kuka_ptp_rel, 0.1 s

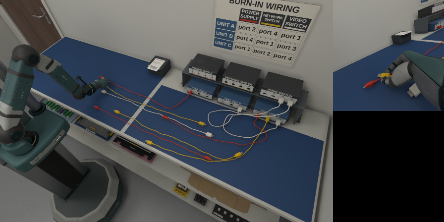R joints -91 43 125 -53 69, 14 583 900, -57 63 -53, 74 68 0, 4, tips 16 33 124, 16 59 125, 7 44 68. Torso joints 632. Base. Camera 975 -39 1819, -38 49 -78, 86 50 -10

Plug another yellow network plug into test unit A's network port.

PTP_REL {A1 1.39, A2 -2.64, A3 0.18, A4 2.06, A5 0.42}
GRIP(0.0)
